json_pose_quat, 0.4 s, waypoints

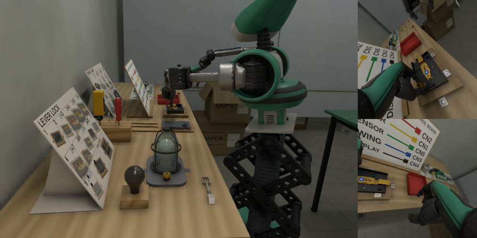R 537 -387 155, 1 0 -100, 100 -1 1, 34, tips 15 13 125, 15 80 126, 6 44 74, -10 40 66, -21 39 59. L 565 -138 72, -1 1 -100, -53 85 1, 4, tips 15 -34 124, 15 -61 125, 6 -45 62, -10 -43 56, -22 -41 51. Base. Camera -126 1263 488, 39 -87 -31, -90 -42 4
{"right": {"position": [0.537, -0.387, 0.155], "rotation": [0.004, 0.711, 0.704, 0.002], "gripper": 0.034, "thumb": [0.015, 0.013, 0.125], "index": [0.015, 0.080, 0.126], "middle": [0.006, 0.044, 0.074], "ring": [-0.010, 0.040, 0.066], "little": [-0.021, 0.039, 0.059]}, "left": {"position": [0.565, -0.138, 0.072], "rotation": [0.002, 0.275, -0.961, -0.004], "gripper": 0.004, "thumb": [0.015, -0.034, 0.124], "index": [0.015, -0.061, 0.125], "middle": [0.006, -0.045, 0.062], "ring": [-0.010, -0.043, 0.056], "little": [-0.022, -0.041, 0.051]}, "base": [0.000, 0.000, 0.000]}

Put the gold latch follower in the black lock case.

{"right": {"position": [0.537, -0.387, 0.156], "index": [0.016, 0.081, 0.126], "ring": [-0.010, 0.040, 0.065]}, "left": {"position": [0.568, -0.142, 0.071], "rotation": [-0.001, 0.273, -0.962, -0.004], "gripper": 0.000, "thumb": [0.016, -0.042, 0.122], "index": [0.016, -0.055, 0.123], "little": [-0.021, -0.041, 0.051]}}
